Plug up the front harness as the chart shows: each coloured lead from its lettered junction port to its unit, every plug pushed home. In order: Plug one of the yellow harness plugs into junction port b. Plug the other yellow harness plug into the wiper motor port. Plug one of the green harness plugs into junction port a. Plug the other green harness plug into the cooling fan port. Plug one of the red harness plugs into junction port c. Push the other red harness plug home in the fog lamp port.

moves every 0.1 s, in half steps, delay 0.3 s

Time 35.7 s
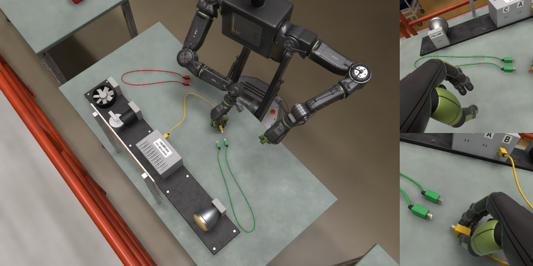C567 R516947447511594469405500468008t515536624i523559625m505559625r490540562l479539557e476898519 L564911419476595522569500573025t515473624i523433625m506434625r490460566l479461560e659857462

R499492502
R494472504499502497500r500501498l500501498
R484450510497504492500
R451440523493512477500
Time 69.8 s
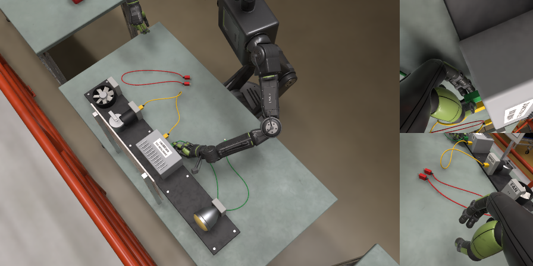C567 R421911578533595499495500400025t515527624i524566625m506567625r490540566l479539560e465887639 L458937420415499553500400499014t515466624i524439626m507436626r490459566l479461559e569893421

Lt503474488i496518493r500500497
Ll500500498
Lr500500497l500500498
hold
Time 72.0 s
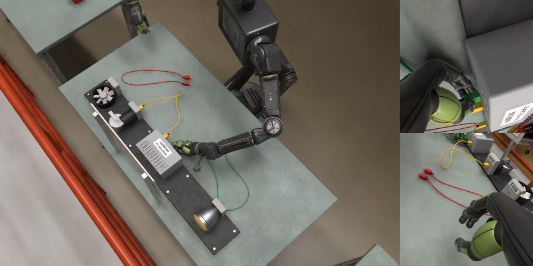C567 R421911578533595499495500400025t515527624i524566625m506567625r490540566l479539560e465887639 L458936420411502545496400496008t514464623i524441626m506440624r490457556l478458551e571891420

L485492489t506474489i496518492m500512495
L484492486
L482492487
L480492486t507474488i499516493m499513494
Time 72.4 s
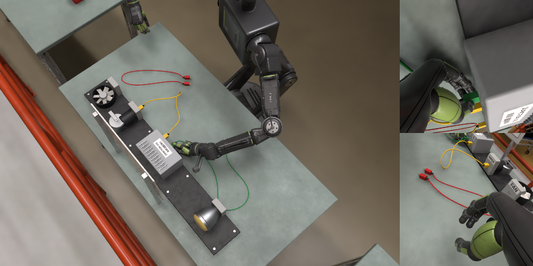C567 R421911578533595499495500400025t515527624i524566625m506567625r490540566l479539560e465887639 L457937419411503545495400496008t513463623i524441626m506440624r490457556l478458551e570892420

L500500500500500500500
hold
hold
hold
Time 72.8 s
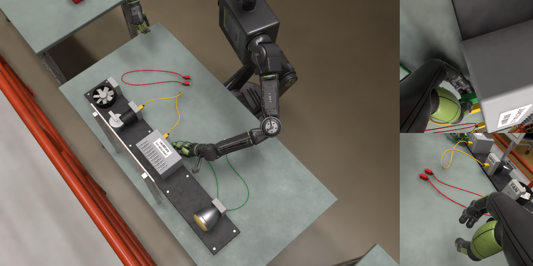C567 R422911579532595499495500400025t515527624i524566625m506567625r490540566l479539560e465887639 L457937419411503546495400496008t510463623i523441625m506440624r490457556l478458551e568892420

hold
hold
L500500500
L503500504
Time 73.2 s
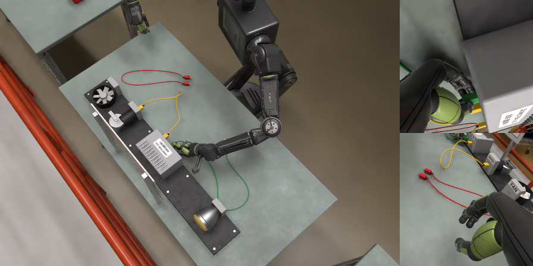C567 R421911578533595499495500400025t515527624i524566625m506567625r490540566l479539560e465887639 L457937419411503546495400496008t511464623i524442625m507440624r490457556l478458551e569892420

L505500504
L506500505t506473488i496515494
hold
hold
L505500504t503486495i499508497m499506497
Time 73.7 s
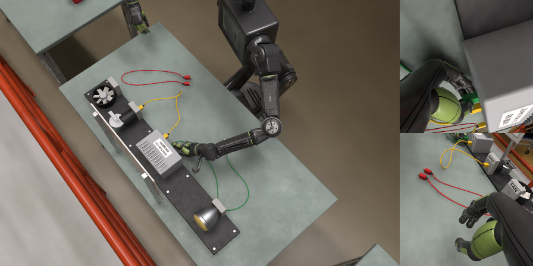C567 R421911578533594499495500400025t515527624i524566625m506567625r490540566l479539560e465887639 L457937419411503545495400496008t512464623i525442625m507440624r490457556l478458551e570892420

L503500504t501500500i501500500m500501500
Lt500502500i501498500m500498500
Lt500504500i501496500m500496500
Lt501506500i500493500m500494500r500501502l500501501
Lt502507501r500503503l501503503
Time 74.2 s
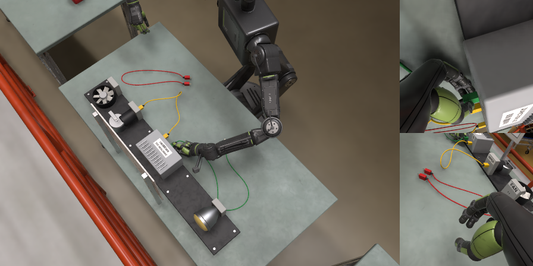C567 R421911578533595499495500400025t515527624i524566625m506567625r490540566l479539560e465887639 L457937419411503545495400496010t512465623i524440626m507439625r490457556l478458551e570892420

Lt502504501i499497500m500498501r500502506l500501504
L506498496t502503501i499499500m500499501r500501504l500501503
L522494482r500500503l500499504
L541482469499502502500r500500502l501501504
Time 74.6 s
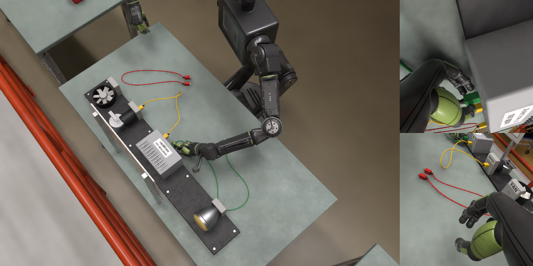C567 R421911578533595499495500400025t515527624i524566625m506567625r490540566l479539560e465887639 L457937420411503546495400496023t513472624i524434626m507433625r490460558l478460553e570892420

L550450473493508506500r500500502l501501504
L552422489487516509500r500500502
L547432500481524517500r500500502
L543458503474532523500r500500502
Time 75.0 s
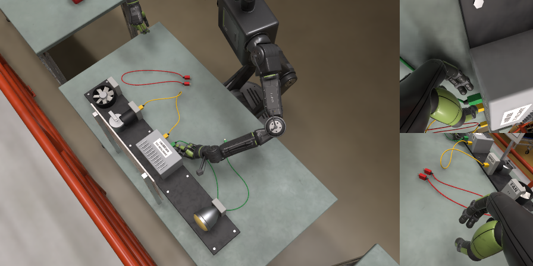C567 R421911578533594499495500400025t515527624i524566625m506567625r490540566l479539560e465887639 L463934415412502547496400497025t515474624i523433626m507433626r490460563l478461558e573890419

L541482502471534524500r500500502
L538494500468532525500
L538500500468532525500
L539500501466532526500
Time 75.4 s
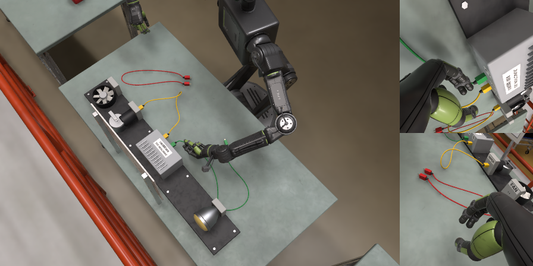C567 R421911578533595499495500400025t515527624i524566625m506567625r490540566l479539560e465887639 L474922415422501563510401514026t515474624i523433626m507433626r490460565l479461559e583881417

L539500501463530527500
L541500502461530526500
L543500503459532525500
L542500504458530524500e522468499
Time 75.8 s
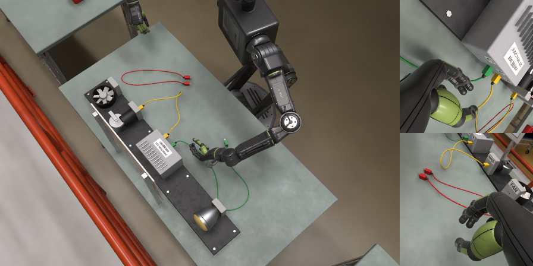C567 R421911578533595499495500400025t515527624i524566625m506567625r490540566l479539560e465887639 L483923415439506579533412533026t515474624i523433626m507433626r490460566l479461559e587879418

L539500505458528522500e522460499
L539498505458528520500e524478505
L541498506456528519500e536502517
L545500508453528520500e544518525
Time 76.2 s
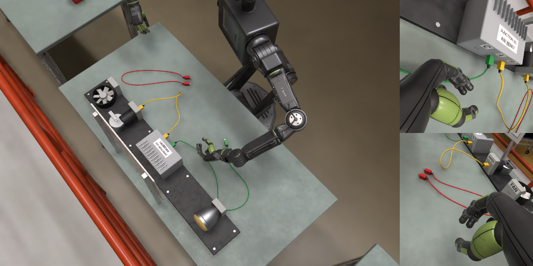C567 R421911578533595499495500400025t515527624i524566625m506567625r490540566l479539560e465887639 L492924416455522586557433547026t515474624i523433626m507433626r490460566l479461559e593874419

L546498506449528518500e547526531
L546498506449528514500
L546498506448528511500
L545500508447528508500
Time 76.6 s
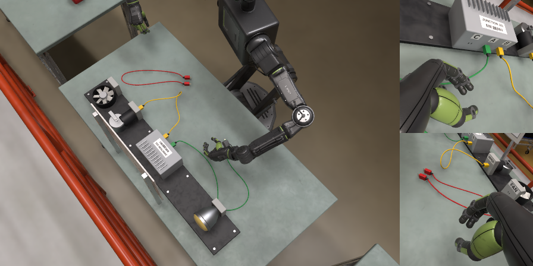C567 R421911578533595499495500400025t515527624i524566625m506567625r490540566l479539560e465887639 L502925417468547582576461552026t515474624i523433626m507433626r490460566l479461559e600872422

L546504511447528504500e539528540
L543508512448528502500e534530540
L538512509453526500500e526534539
L534514507460522496500e518530533
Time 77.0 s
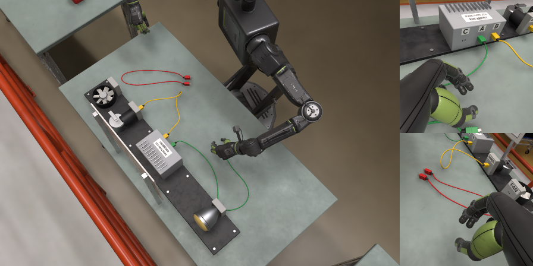C567 R421911578533595499495500400025t515527624i524566625m506567625r490540566l479539560e465887639 L513926417479576562588487546026t515474624i523433626m507433626r490460566l479461559e610878430

L523516507470516497500e513518524
L514522504483510499500
L507516503492506498500
L504506502
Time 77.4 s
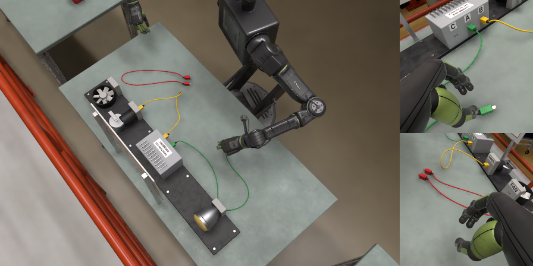C567 R421911578533595499495500400025t515527624i524566625m506567625r490540566l479539560e465887639 L521930418489593536595499532026t515474624i523433626m507433626r490460566l479461559e616885439

hold
hold
hold
hold
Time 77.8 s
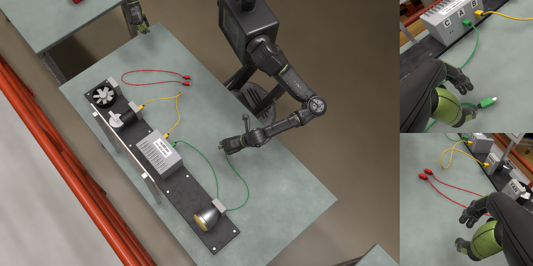C567 R421911578533595499495500400025t515527624i524566625m506567625r490540566l479539560e465887639 L522933418491595531596500528026t515474624i523433626m507433626r490460566l479461559e618886441

hold
L500500500
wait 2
L500514509500498500500t500498500i500501500m500501500
L500532518
L501540522500498500500
L499538522500498500500
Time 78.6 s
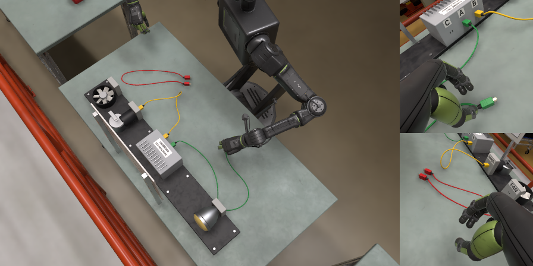C567 R421911578533595499495500400025t515527624i524566625m506567625r490540566l479539560e465887639 L522933418491595531596500528026t515474624i523433626m507433626r490460566l479461559e618886441

L499532517
L499524511501498503500
L499516506
L500510504
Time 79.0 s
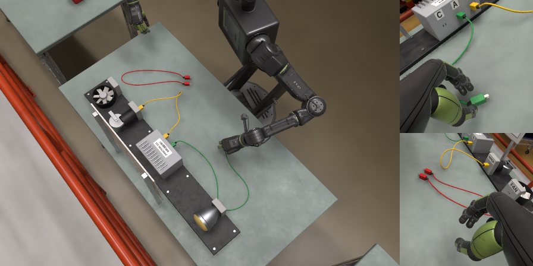C567 R421911578533595499495500400025t515527624i524566625m506567625r490540566l479539560e465887639 L522942422491595531596499529023t515472624i523434626m507434626r490460566l479461559e618889443

hold
hold
L500498500t500495500i500506500m500506500
hold
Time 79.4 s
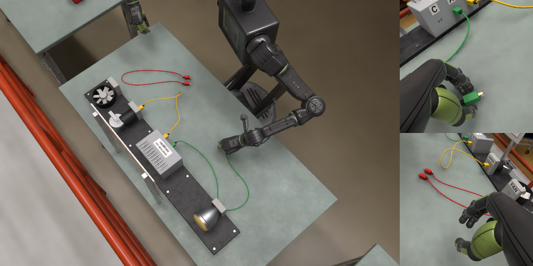C567 R421911578533595499495500400025t515527624i524566625m506567625r490540566l479539560e465887639 L521946424490594531595500530023t515472624i523434626m507434626r490460566l479461559e618891444

Li500506500m500506500
Lt500496500i500506500m500506500
Lt500496500i500506500m500506500
Lt500495499i500503499m499503499
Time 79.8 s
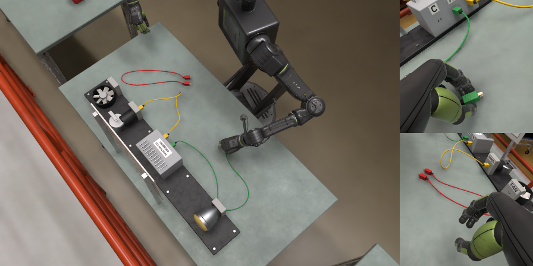C567 R421911578533595499495500400025t515527624i524566625m506567625r490540566l479539560e465887639 L521946424490594531595500530014t515468624i523439626m507439626r490460566l479461559e618891444

Lt502483494i499507497m499507496r500499498l500499498
Lt503472488i498512494m499512492r500500497l501500497
Lt504470486i497514494m499514492l501500497
Lt503470487i496516493m499516492r500500497l501500497
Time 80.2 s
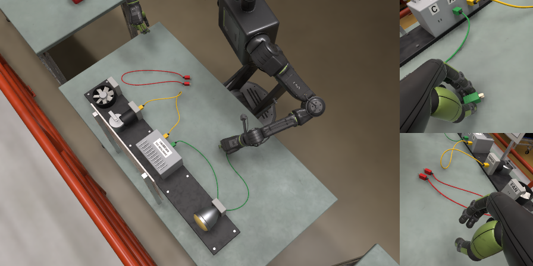C567 R421911578533595499495500400025t515527624i524566625m506567625r490540566l479539560e465887639 L521946424490594531595500530011t515468625i524442626m506442626r490460566l479461559e618891444

Lr500500497
Lr500500497l500500498
Lr500500497l500500498
L500494500
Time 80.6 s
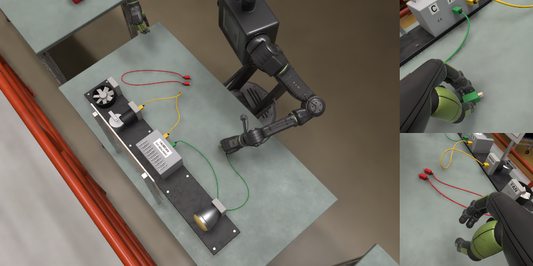C567 R421911578533595499495500400025t515527624i524566625m506567625r490540566l479539560e465887639 L521946424490594531595500530008t515465624i523442625m507442625r490460562l479461556e618891444

L496476503501498498500r500499497l500499498
L488456506506494496500
L471450515516486494500
L453452520523478493500r499499499l500499499e469478457
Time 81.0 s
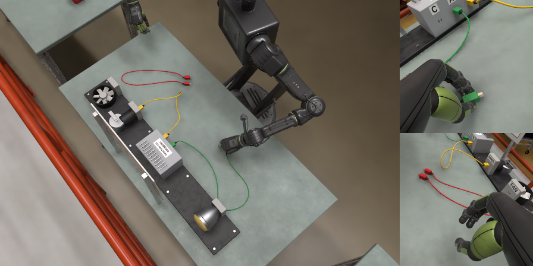C567 R421911578533595499495500400025t515527624i524566625m506567625r490540566l479539560e465887639 L521945424490594532595500530008t515465624i522442625m507442625r490460559l479461553e618891444

L445458523527476490500
L442462526529474489500
L439464526531472490500i499516494r500499499l500499499
L438466528530472492500
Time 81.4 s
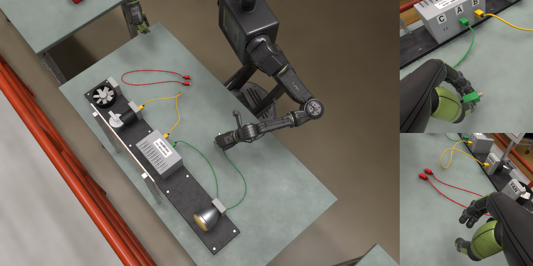C567 R421911578533595499495500400025t515527624i524566625m506567625r490540566l479539560e465887639 L513935428489590543591491541008t515465624i522442625m507442625r490459557l478459552e615887438

L440468529530474492500
L442472528528474491500
L451476523526476492500
L459480521520480494500e460492481
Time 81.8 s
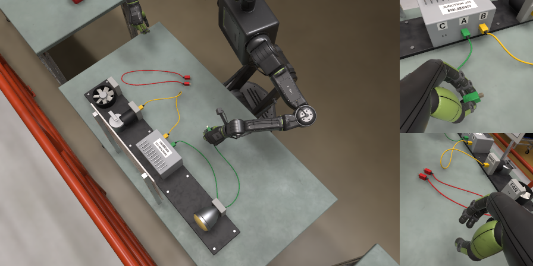C567 R421911578533595499495500400025t515527624i524566625m506567625r490540566l479539560e465887639 L499927435485579560580474554008t515466624i525443625m508442626r490458556l478458551e604880426

L459482521520480494500e463548498
L444478529528476493500e452588508
L429474537533470491500e430594511
L418472548536466490500
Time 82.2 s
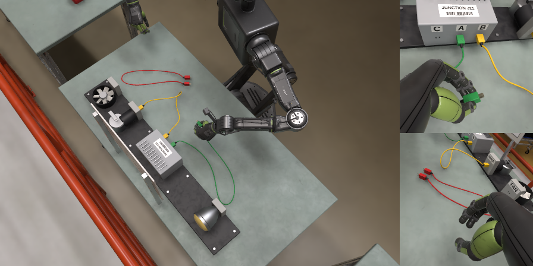C567 R421911578533595499495500400025t515527624i524566625m506567625r490540566l479539560e465887639 L488922440479568571568458560008t515466624i525443625m508442626r490458556l478458551e593872419

L411472553538464489500t505470487i496514494r500499500
L408474558539464487500
L407476560542464487500
L408480565541462488500
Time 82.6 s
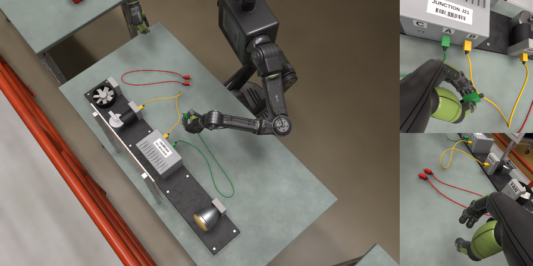C567 R421911578533595499495500400025t515527624i524566625m506567625r490540566l479539560e465887639 L471916449466550580550438560008t515466624i525443625m508442626r490458556l478458551e579891421

L407486571539462487500
L410492575539464487500
L412498578538466489500
L415508582536468490500
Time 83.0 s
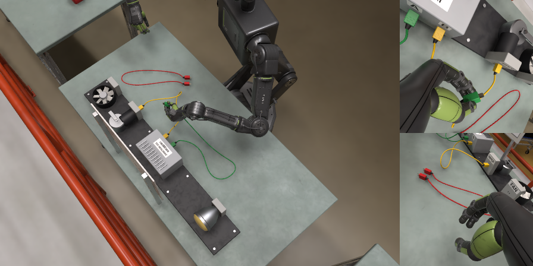C567 R421911578533595499495500400025t515527624i524566625m506567625r490540566l479539560e465887639 L449911463447529580528417548008t515466624i525443625m508442626r490457556l478458551e556903427

L418514585533470491500
L423524588528472491500
L425532589526474492500
L430542588523478493500
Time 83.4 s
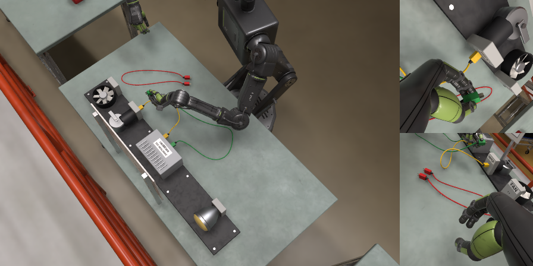C567 R421911578533595499495500400025t515527624i524566625m506567625r490540566l479539560e465887639 L428911481430512571510404527008t515466624i525443625m508442626r490457556l478458551e536911440

L434550584519482493500e452506579
L436560576515486496500
L435566567512490499500
L447562548507492499500e459480545
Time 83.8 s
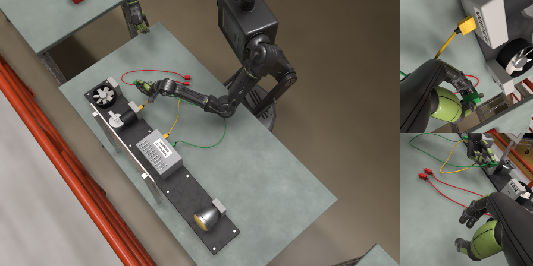C567 R421911579533595499495500400025t515527624i524566625m506567625r490540566l479539560e465887639 L410919501420504559501400509008t515466624i525443625m508442626r490457556l478458551e522916459

L459552527t506470487i496515494e460468514
L472540502e470470499
L485526489e479478492
L496514485
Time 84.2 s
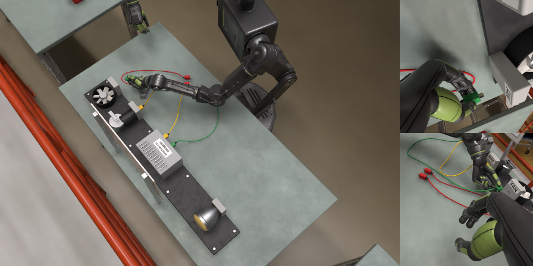C567 R421911579533595499495500400025t515527624i524566625m506567625r490540566l479539560e465887639 L396932514416502554499400501008t515466624i525443625m508442626r490457556l478458551e512913473

hold
hold
L503498499501500498500
hold
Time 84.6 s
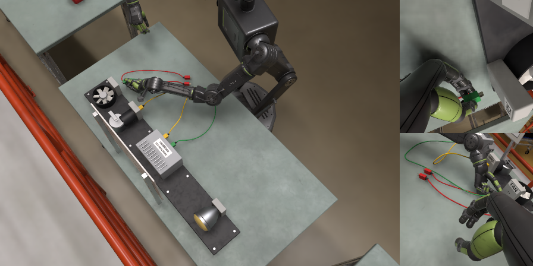C567 R421911578533595499495500400025t515527624i524566625m506567625r490540566l479539560e465887639 L393937514416502554499400501008t517466624i523442626m508443625r490457556l478458551e508909473

hold
Lt503470486i497516493
hold
L504496497
L504496495
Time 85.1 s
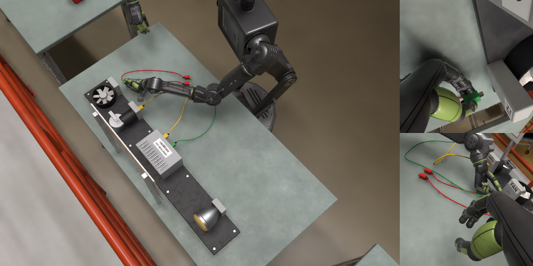C567 R421911579533594499495500400025t515527624i524566625m506567625r490540566l479539560e465887639 L393938514416502554498400501008t517466624i523442626m508443625r490457556l478458551e507909473

hold
hold
hold
L500496500500498500500
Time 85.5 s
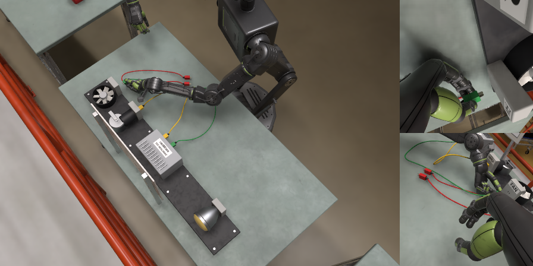C567 R421911579533595499495500400025t515527624i524566625m506567625r490540566l479539560e465887639 L393937513416502554498400501008t517465624i523442626m508443625r490457556l478458551e508909472

L496494498e491490500
L495492497498496499500e488484497
L493494497t502470487m498514493e486484498
L493494497498496499500e487486500
L493494497e487486500
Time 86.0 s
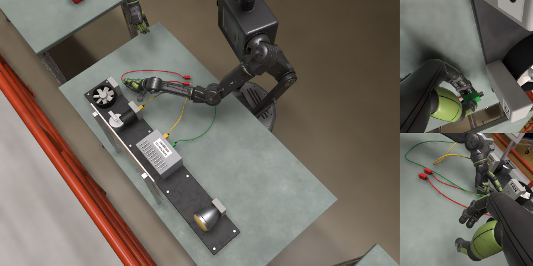C567 R421911579533595499495500400025t515527624i524566625m506567625r490540566l479539560e465887639 L392937513415503553498400501008t517465624i523442626m508443625r490457556l478458551e507908472

L493494497500498500500e487484500
L494496495500498500500e488484501
L494494495e488484501
L495496496e489484499
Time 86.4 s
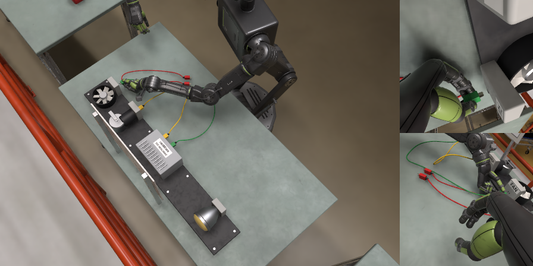C567 R421911578533594499495500400025t515527624i524566625m506567625r490540566l479539560e465887639 L390936512414504551497400503008t516466624i523442626m508443626r490457556l478458551e505905471

L494496493e489484499
L495496491498498499500e489486499
L496496494e491486500
L496496494e491486500
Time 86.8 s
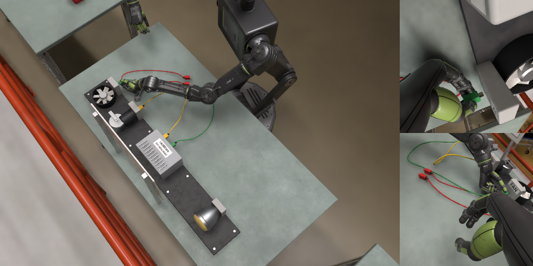C567 R421911578533595499495500400025t515527624i524566625m506567625r490540566l479539560e465887639 L388936512413504550497400503008t516466624i523442626m508443626r490457556l478458551e502902471

L495494491e491486500
L494494488e490486502
L491492487e489484504
L489492486e488482503
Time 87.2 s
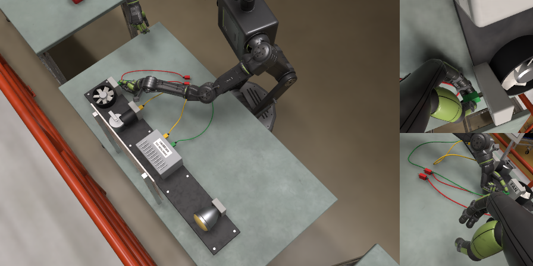C567 R421911579533595499495500400025t515527624i524566625m506567625r490540566l479539560e465887639 L386936511413505550496400503008t515466624i523442626m508443626r490457556l478458551e501899470

L487490485e488482503
L486490482e488482506
L485490484i498515494m497516492e488482507
L484488482e488482507
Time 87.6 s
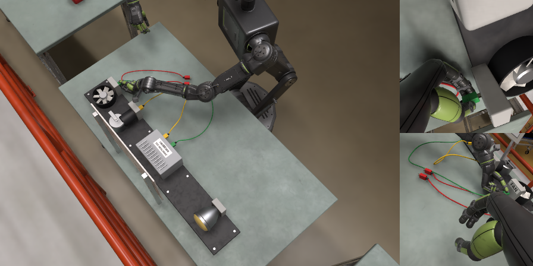C567 R421911579533595499495500400025t515527624i524566625m506567625r490540566l479539560e465887639 L386937510414505550496400503008t514465624i523443626m508442626r490457556l478458551e499897470

L485488484e489484508
L501498498500500500500e499500502
Le502504501
hold
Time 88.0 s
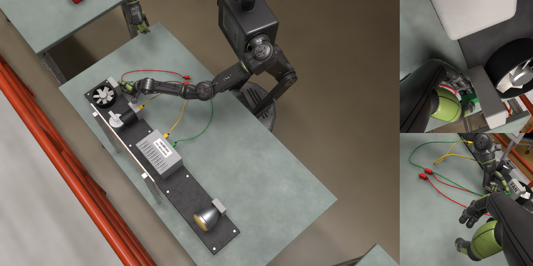C567 R421911579533595499495500400025t515527624i524566625m506567625r490540566l479539560e465887639 L385936509414506550495400503008t512465624i523443626m506442626r490457556l478458551e498895470

hold
hold
hold
L503498499
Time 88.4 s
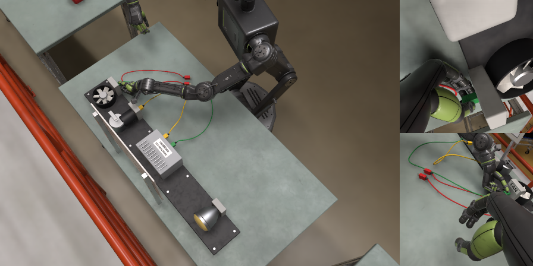C567 R421911578533594499496500400025t515527624i524566625m506567625r490540566l479539560e465888639 L385937509414506550495400503008t513465624i523443626m506442626r490457556l478458551e498895469

L505498503
L507498503
L508498506
hold
